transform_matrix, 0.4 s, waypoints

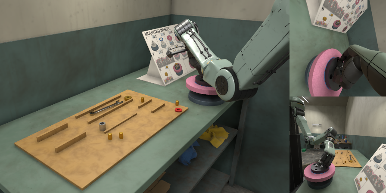R 629 -281 103, -40 -28 -87, 70 -71 -9, 1, tips 22 40 129, 24 69 131, 9 53 85, -14 50 75. Base. Camera -116 556 493, 75 -52 -41, -57 -83 0
matrix: 0.597 0.695 -0.400 0.629 0.642 -0.713 -0.281 -0.281 -0.481 -0.089 -0.872 0.103; gripper: 0.001; thumb: 0.022 0.040 0.129; index: 0.024 0.069 0.131; middle: 0.009 0.053 0.085; ring: -0.014 0.050 0.075
base: 0.000 0.000 0.000

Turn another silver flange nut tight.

matrix: 0.111 0.980 -0.162 0.631 0.870 -0.175 -0.462 -0.281 -0.481 -0.090 -0.872 0.102; gripper: 0.007; thumb: 0.022 0.037 0.129; index: 0.023 0.074 0.131; middle: 0.008 0.053 0.084
